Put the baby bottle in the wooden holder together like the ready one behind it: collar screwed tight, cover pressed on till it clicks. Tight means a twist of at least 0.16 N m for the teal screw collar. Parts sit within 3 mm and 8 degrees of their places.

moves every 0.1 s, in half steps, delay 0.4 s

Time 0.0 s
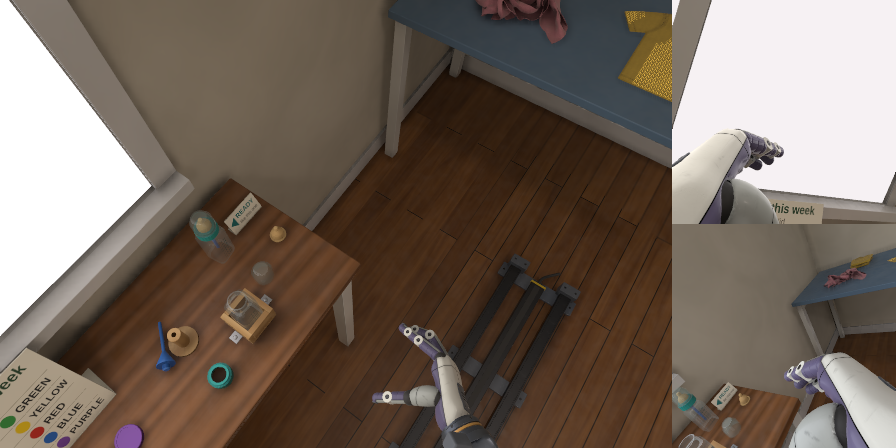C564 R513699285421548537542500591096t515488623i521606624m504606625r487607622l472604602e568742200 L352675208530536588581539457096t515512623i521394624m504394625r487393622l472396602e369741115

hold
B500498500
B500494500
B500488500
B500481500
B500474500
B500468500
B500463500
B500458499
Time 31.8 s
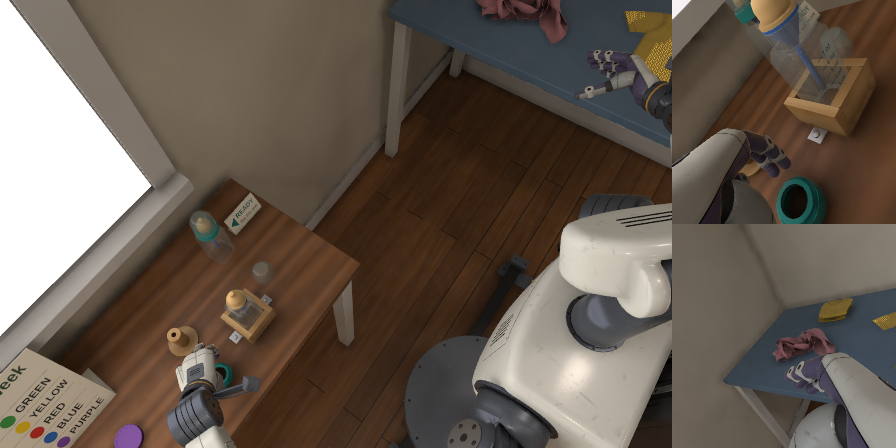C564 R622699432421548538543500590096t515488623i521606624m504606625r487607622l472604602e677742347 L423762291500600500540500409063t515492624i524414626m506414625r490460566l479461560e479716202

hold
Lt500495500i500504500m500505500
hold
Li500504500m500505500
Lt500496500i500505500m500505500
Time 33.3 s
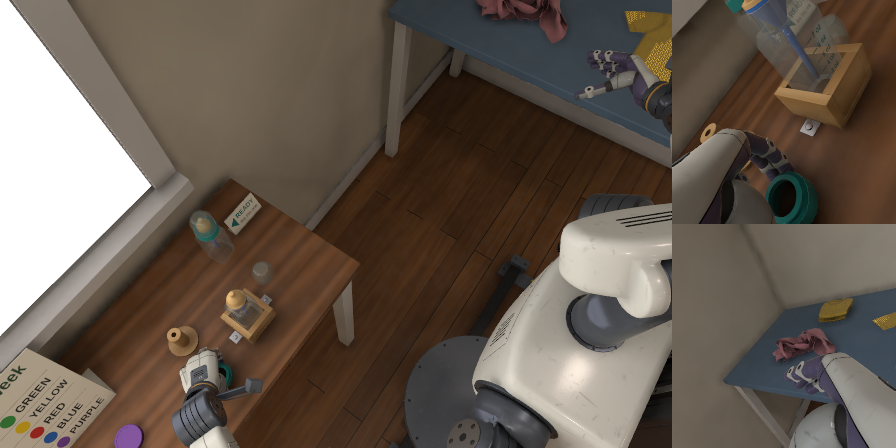C564 R622699432421548538543500590096t515488623i521606624m504606625r487607622l472604602e677742347 L423766291500600500540500409047t515485624i524424625m506423625r490460565l479461558e479718202

hold
Lt501482497r500500497l500500498
L500486500500498500500
L500460500500492500500r500499498l500499498e496478494
L500428502500486500500
L502402504500478500500
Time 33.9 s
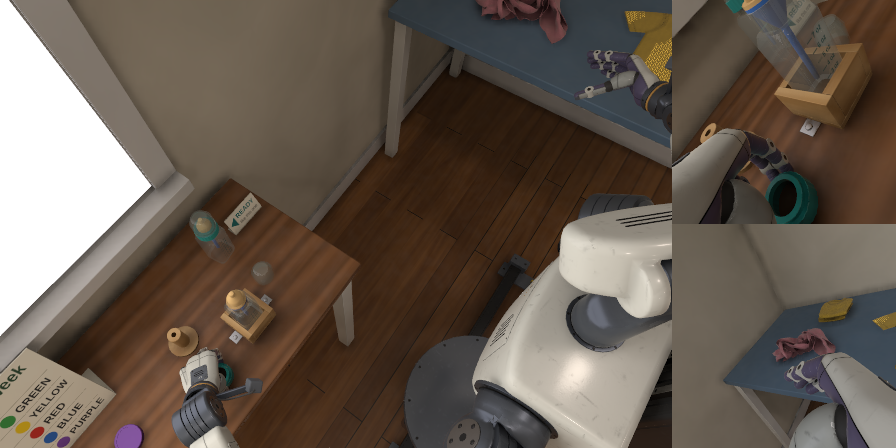C564 R622699432421548538543500590096t515488623i521606624m504606625r487607622l472604602e677742347 L423766291500600500540500409046t515485625i524424625m506424625r490460560l479461554e479718202

L504386508500472500500r499499499l500499499
L507382516498468500500
L509386526498464500500
L513394538500462500500r500499499l500499499
L518406545500460500500
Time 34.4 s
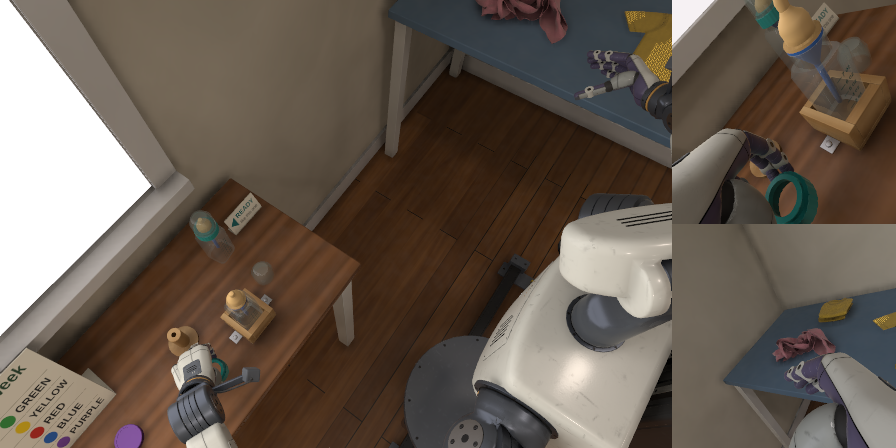C564 R622699432421548538543499590096t515488623i521606624m504606625r487607622l472604602e676742347 L424751291500600500551500414046t515485625i524424625m506424625r490459558l479460552e478713201

L522420551500458500500
L524436557500458498500
L526448563500458498500
L526456565498458500500
L528464565498458500500e468480601
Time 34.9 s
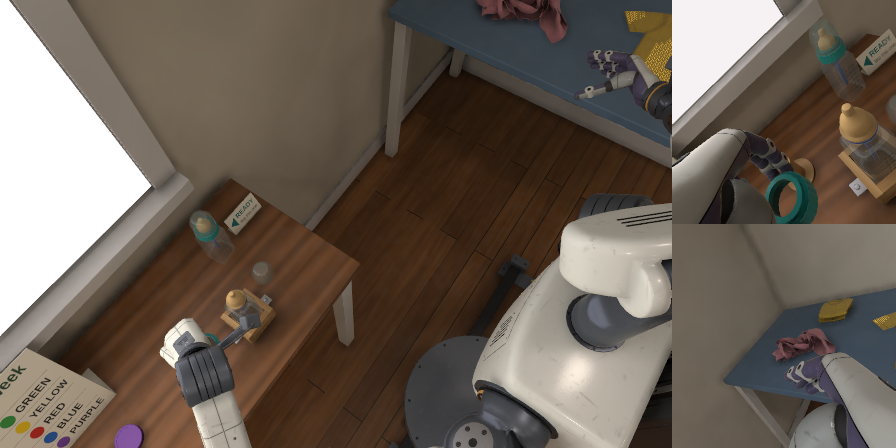C564 R622699432421548538543499590096t515488623i521606624m504606625r487607622l472604602e677742347 L427725299500600500575500434046t515485625i524424625m506424625r490458556l478458551e471710210

L526474563498460500500e473468587
L524484559500460500500e481466577
L520502545500464500500e488472556
L513524528500472500500e493478528
L506532512498482500500e496488508
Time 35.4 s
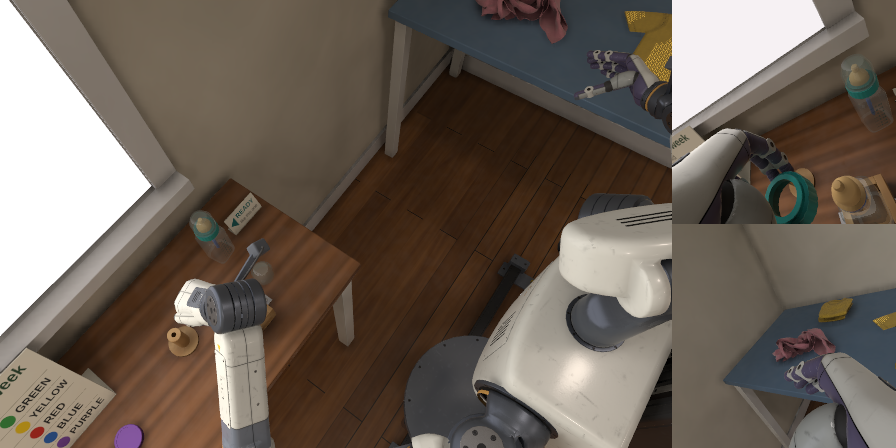C564 R622699432421548538543499590096t515488623i521606624m504606625r487607622l472604602e677742347 L434713315501600500594499465046t515485625i524424625m506424625r490458556l478458551e462709233

hold
hold
L500500500
hold
L500506500502500500500
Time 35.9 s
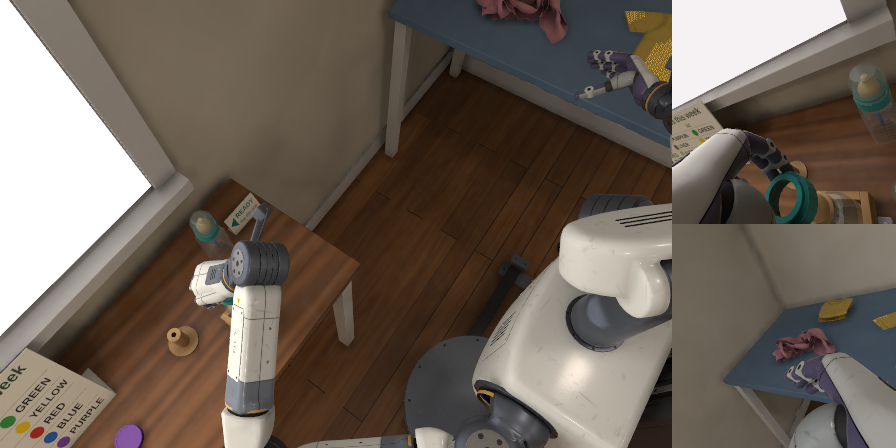C564 R622699432421548538543500590096t515488623i521606624m504606625r487607622l472604602e677742348 L437716323500600499599499489046t515485625i524424625m506424625r490458556l478458551e459702244

L500526502e501500484
L498548502502500500500e503504478
L498554502e503508480
L500550500
L500538500
L500530500
L500524500
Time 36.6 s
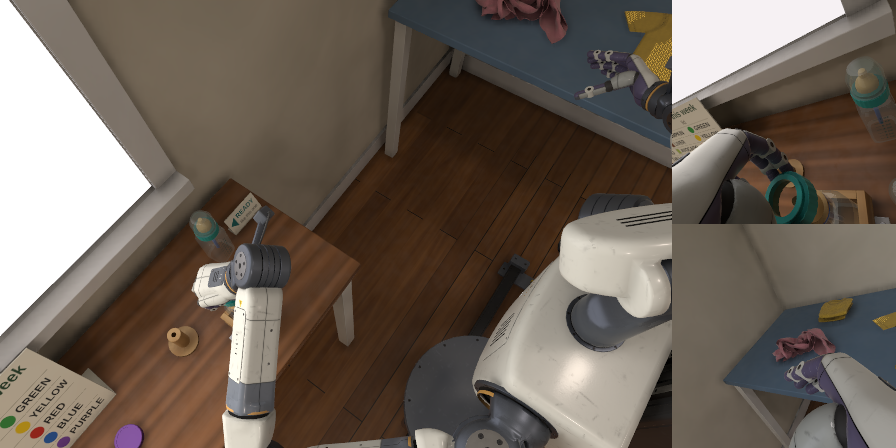C564 R623699432421548538543500590096t515488623i521606624m504606625r487607622l472604602e677742347 L437721323500600500599500489046t515485625i524424625m506424625r490458556l478458551e459702242

L500522500
L500516500
hold
hold
L500500500500504500500
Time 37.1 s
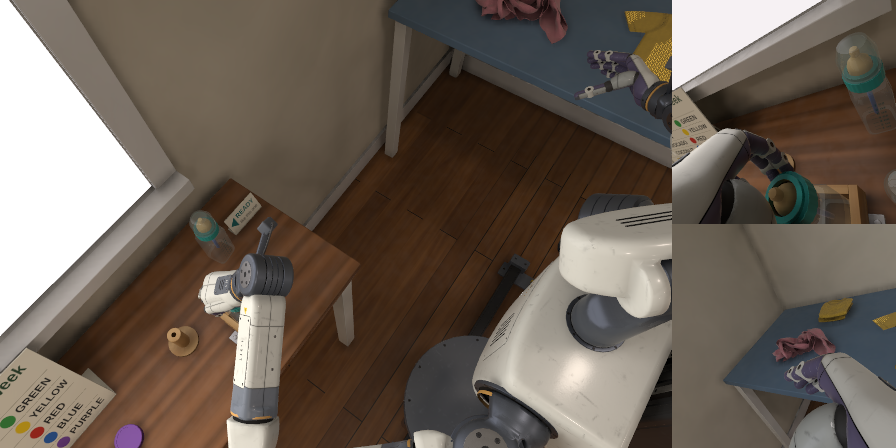C564 R622699432421548538543500590096t515488623i521606624m504606625r487607622l472604602e677742347 L437730323501600500599499489046t515485625i524424625m506424625r490458556l478458551e460706240

L500502500500526500500
L500502500500554500500
L502502498502580500500
L502504498502594500500
L500504500502602500500
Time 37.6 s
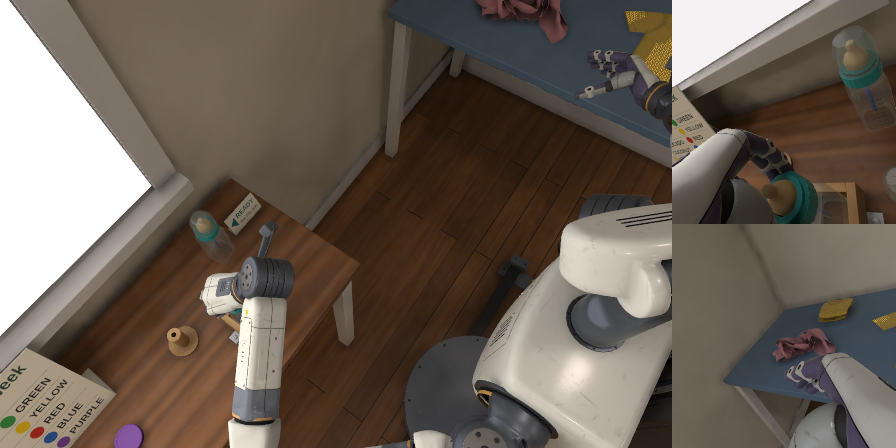C564 R623699432421548538543500590096t515488623i521606624m504606625r487607622l472604602e677742347 L437732323501600500599499487046t515485625i524424625m506424625r490458556l478458551e461707239

L500504500500604500500
L500504500502604500500
L500502500502604500500
L500504500502602498500
L500504502500604498500
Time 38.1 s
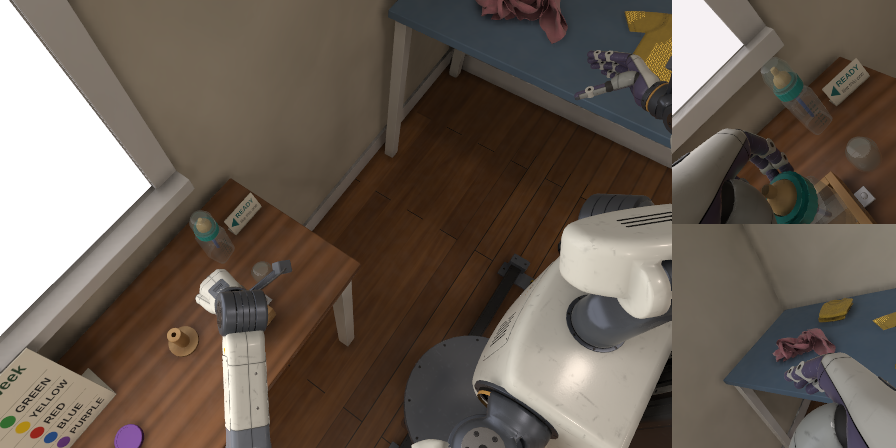C564 R623699432421548538543499590096t515488623i521606624m504606625r487607622l472604602e677742347 L437732323501600500565500424046t516485625i524424625m506424625r490458556l478458551e463706226

L500504502500604500500
L500504500502604500500
L500504500502604498500
L502504500500604498500
L502504500498604500500
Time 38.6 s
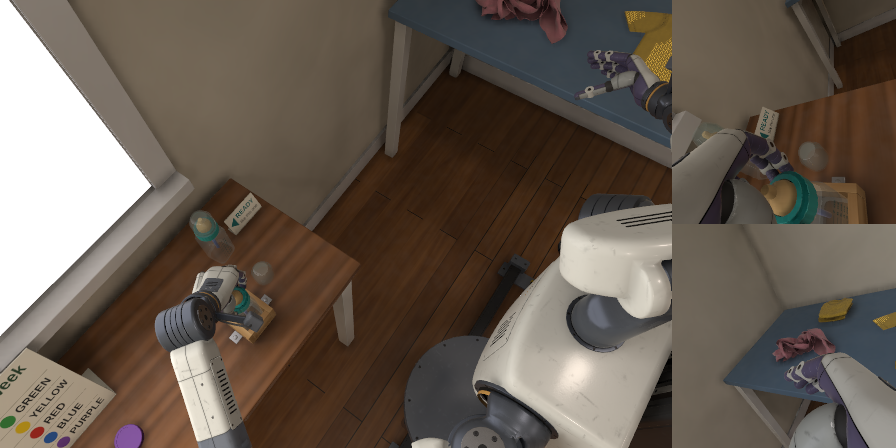C564 R623699432421548538543499590096t515488623i521606624m504606625r487607622l472604602e677742347 L437732323500600500483500401046t516485625i524424625m506424625r490458556l478458551e463707228

L502504500498604500500
L502504502498606500500
L502490510504606500500t499482497r500499500
L507484518510606502500
L504502508504606502500
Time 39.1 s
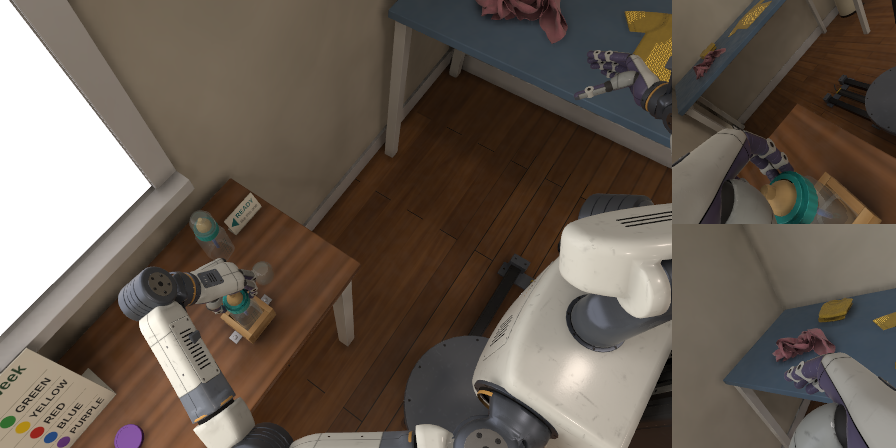C564 R622699432421548538543499590096t515488623i521606624m504606625r487607622l472604602e677742347 L437733323500600501414501450046t516485625i524424625m506424625r490458556l478458551e460706249

L498518488494596502500
L496518486490560502500
L496514492494526502500
hold
hold
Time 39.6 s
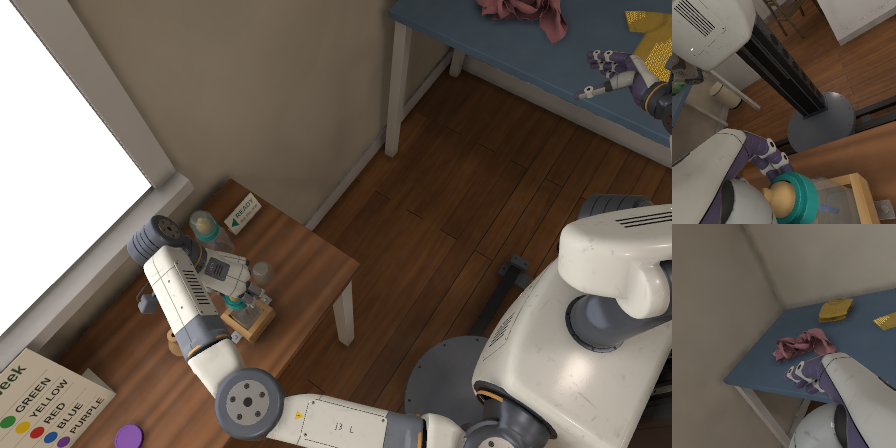C564 R622698432421548538543499590096t515488623i521606624m504606625r487607622l472604602e677742347 L438732325501600504406500535046t517485625i524424625m506424625r490457556l478458551e460686268

L498512500e502492508
L500500502500500500500e498500502
hold
hold
hold
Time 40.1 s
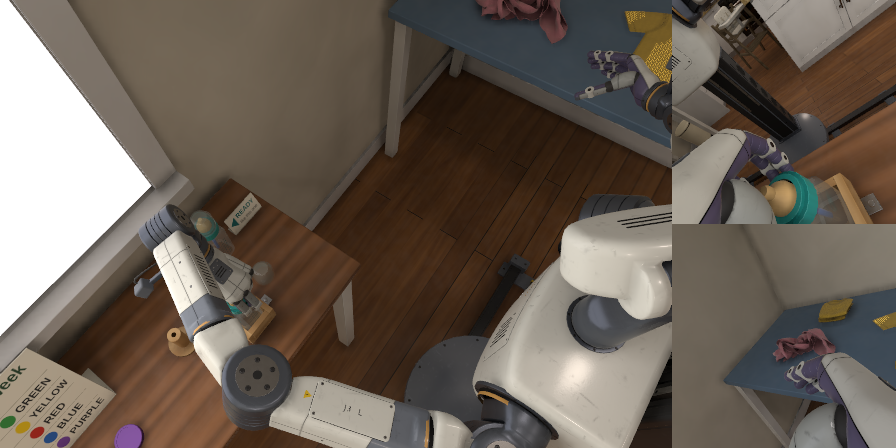C564 R623698432421548538543499590096t515488623i521606624m504606625r487607622l472604602e677742347 L438733323500600501415500552046t516485624i524424625m506424625r490457556l478458551e462678273

L500504500
hold
L500500500
hold
hold
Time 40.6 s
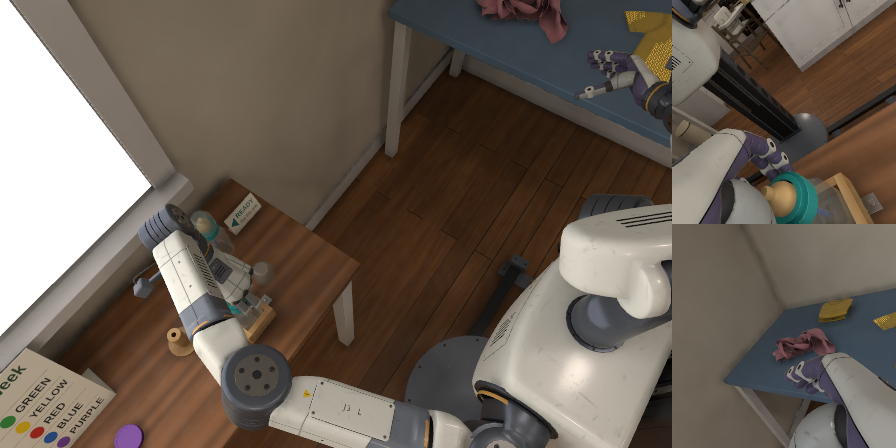C564 R623698432421548538543499590096t515488623i521606624m504606625r487607622l472604602e677742347 L438733323500600501415500552046t515485624i524424625m506424625r490457556l478458551e462677273

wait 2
Lt500491499i500504500m500504499
Lt501500500i500501500m500501500
Lt500502500i500498500m500498500
Lt500504500i500496500m500496500
Lt500505500i500492500m500493500r500501502l500501501
Lr500502504l501503503
Lt500501500i499497500r500501503l500501504
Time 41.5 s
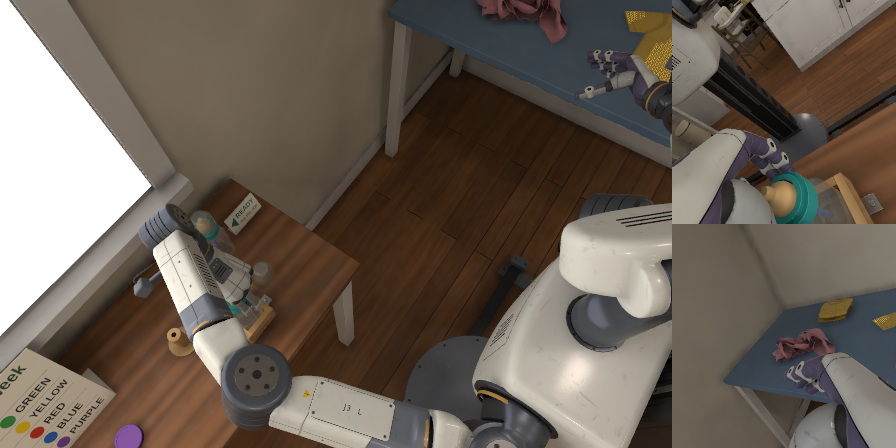C564 R622699432421548538543499590096t515488623i521606624m504606625r487607622l472604602e677742347 L438733323500600501415500552047t515486624i524424626m506423625r490457556l478458551e462677273

Lt500499500m500499500r500501506l500501503
L498504500498484500500l501500506e500496502
L498510500496456500500r500501505
L498510500498426500500r500500502
L498506498500404500500r500500502l500500501e484502433
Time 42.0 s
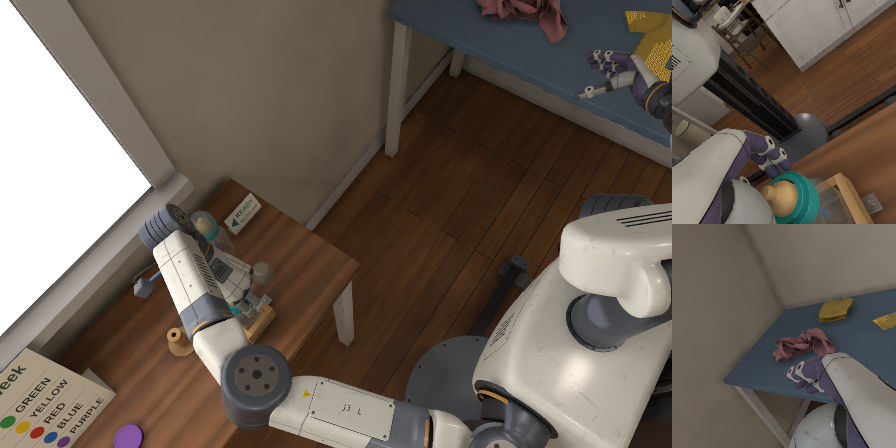C564 R622699432421548538543500590096t515488623i521606624m504606625r487607622l472604602e677742347 L438733323500600501415500552060t515491625i524416626m506416626r490459559l478460553e462677273

L498502498500390500500
L498498498500384500500e490490388
L500498500502384500500
L500496500504384500500e506482374
L500498500504382500500
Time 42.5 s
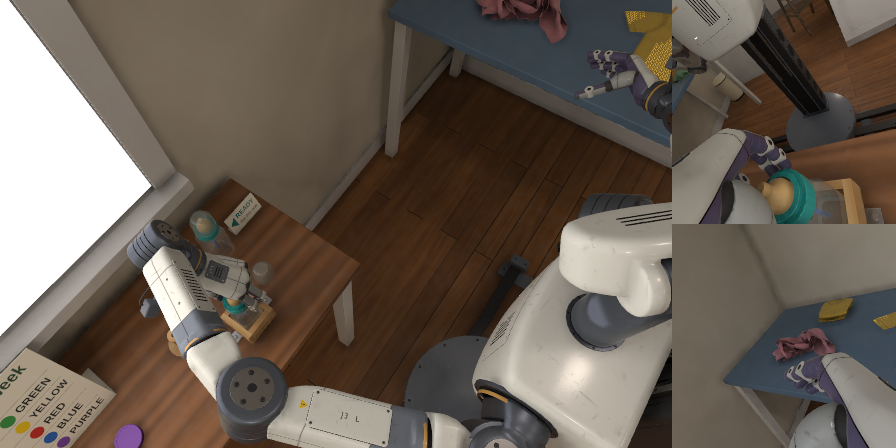C564 R622699432421548538543500590096t515488623i521606624m504606625r487607622l472604602e677742347 L437734323500600499401500511059t515490625i523417626m506416625r490460565l479461559e460678267

L500498498502382500500e522468391
L502498500502390500500
L502498502504398502500e528452435
L502498502504410502500
L502498500502422500500
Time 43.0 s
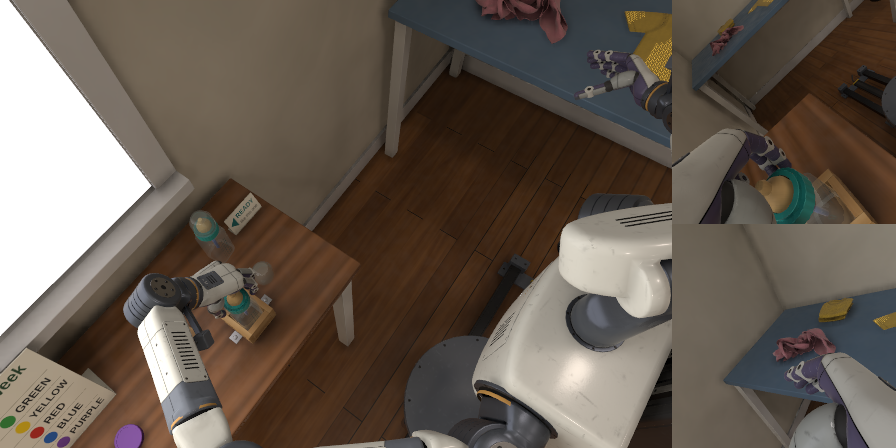C564 R622698432421548538543500590096t515488623i521606624m504606625r487607622l472604602e677742347 L437734323501600499436500423059t515490625i523417626m506416625r490460566l479461559e460675239

L502498500500434500500e524426509
L500500500500440500500
L500500500500442500500e519440523
L502500500500440500500e509472516
L500500500500436500500e498498510
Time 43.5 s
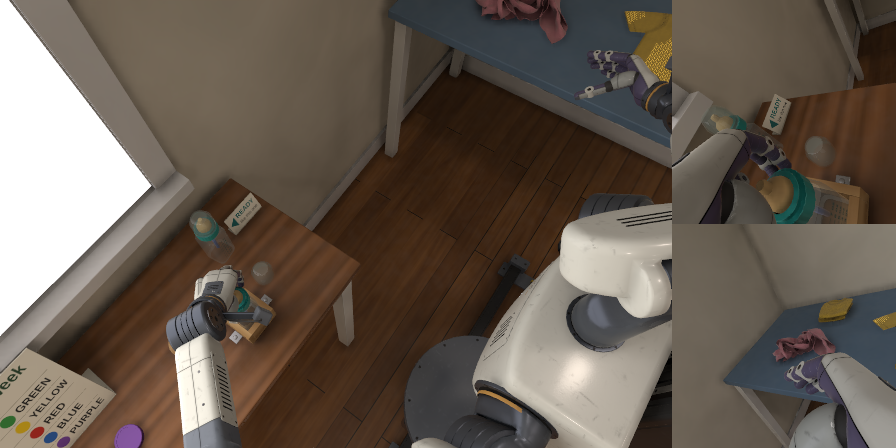C564 R623699432421548538543499590096t515488623i521606624m504606625r487607622l472604602e676742347 L437734323501600501514500401059t515490625i523417626m506416625r490460566l479461559e466663225

L498498500500436502500e492512508
L498500502500428502500e482530513
L500500502500410500500e473544531
L498500502500392500500e466554553
L498500502500384500500
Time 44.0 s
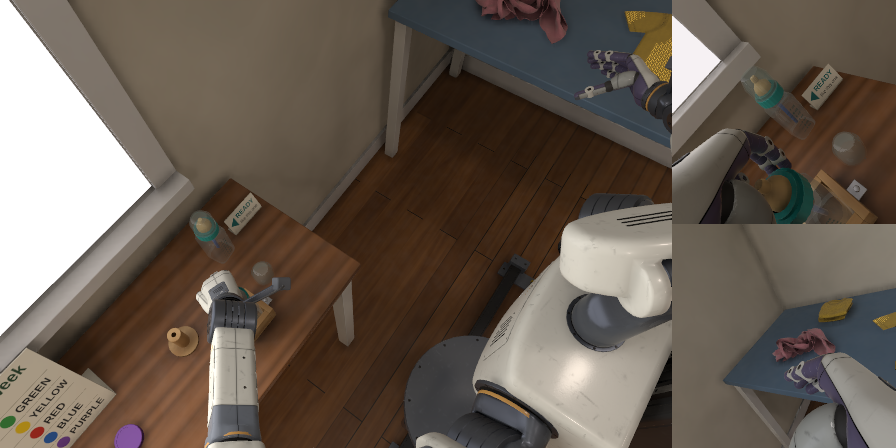C564 R623699432421548538543499590096t515488623i521606624m504606625r487607622l472604602e677742347 L437734323501600501561500421059t515490625i523417626m506416625r490460566l479461559e469652230

L500502502500382500500
L502500502500382500500
L502500500498382500500e500502610
L502502500498384498500e506502604
L502502502498384498500t500495500i500504500m500505500e509508598
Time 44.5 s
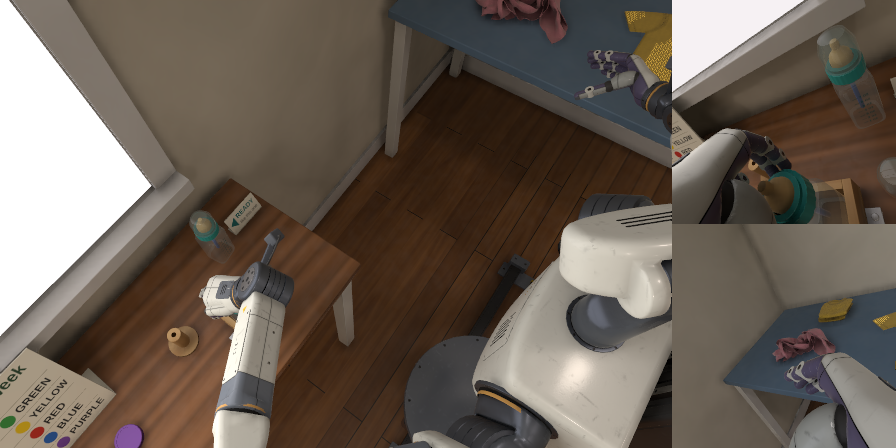C564 R622698432421548538543499590096t515488623i521606624m504606625r487607622l472604602e677742347 L437734323500600501599500487059t515490625i523417626m506416625r490460566l479461559e464661239

L502502502498384498500
L502500502498400498500i500504500m500505500e506526564
L500500500500440498500t500496500i500505500m500505500
Lt500496500i500505500m500505500
L500500498500498500500t501501500i500506500m500501500
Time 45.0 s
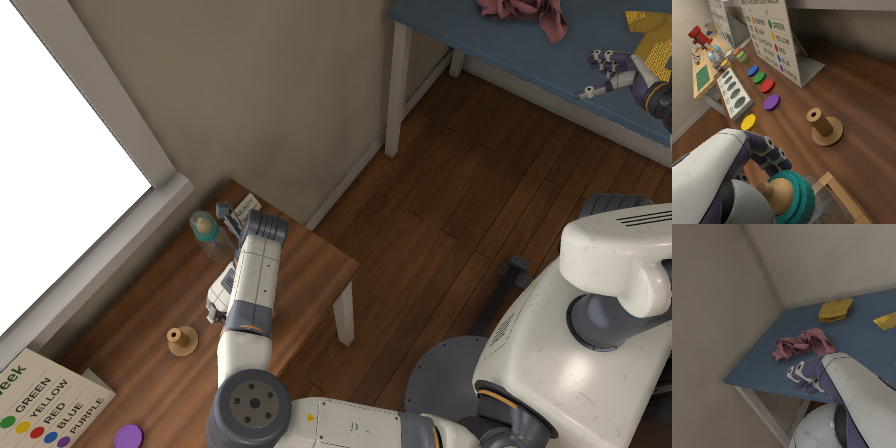C564 R622699432421548538543499590096t515488623i521606624m504606625r487607622l472604602e677742347 L437734323499600501565501576057t515489625i523417626m506417626r490460566l479461559e464661264

Lt501494499i500502499m500502499
Lt502486498i500505499m500505498r500500497l500500498
L500500502t502478496i499507498m500509497
L500500500500502500500t502481497i499509499r500500497l501500497
L500500500500522500500t502480497i499510499m500510498r500500497
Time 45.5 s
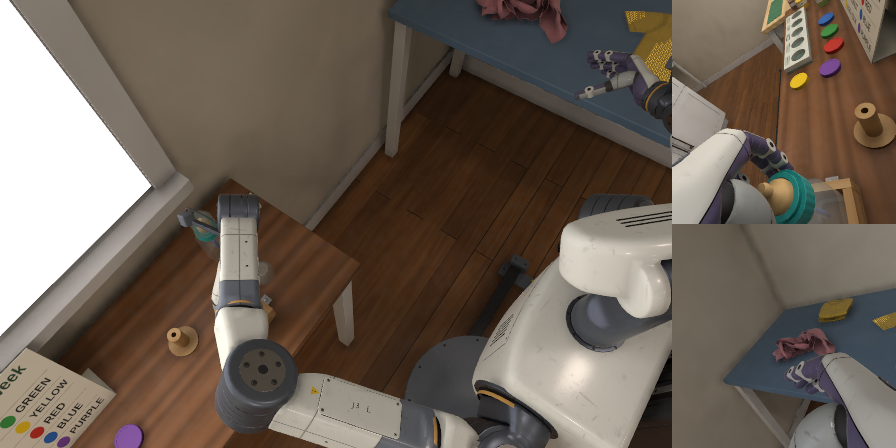C564 R622699432421548538543499590096t515488623i521606624m504606625r487607622l472604602e677742347 L437734323499600500523501597049t514487625i524423626m506423626r490460566l479461559e464665272

L500500500500550500500r500500497l501499498
L500500500500580500500r500500497l500500498e498474456
L500500500500602500500
L500500500500612500500i499511498r500499497l500500498e497474422
L500500500498614498500
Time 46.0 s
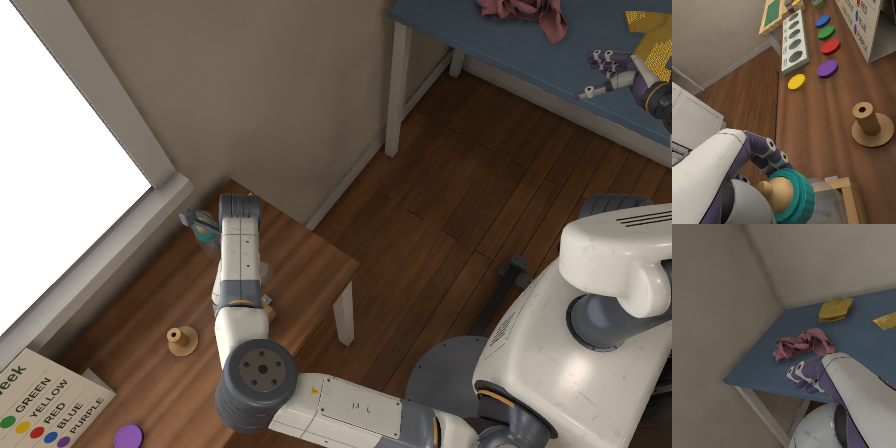C564 R622699432421548538543500590096t515488623i521606624m504606625r487607622l472604602e677742347 L437734323499600499529501596046t515484624i524423625m506424625r490460562l479461556e464665271

L500500500498614498500e499494402
L500500502500614500500t500481496r499499498l500499498
L500500502502614500500
L500502500500614498500e502542388
L500500500500610498500r500499499l500499499
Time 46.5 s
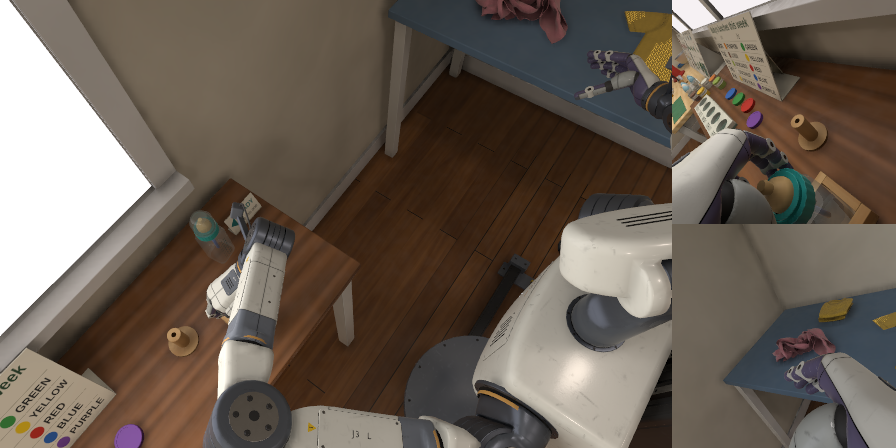C564 R623699432421548538543500590096t515488623i521606624m504606625r487607622l472604602e677742347 L437734323499600499590501543046t515484624i524423626m506424625r490459558l479460553e464659256

L500500500500602498500
L500500500502594500500
L500500500502586498500
L498500500500580498500
L498500500500578498500e494542492
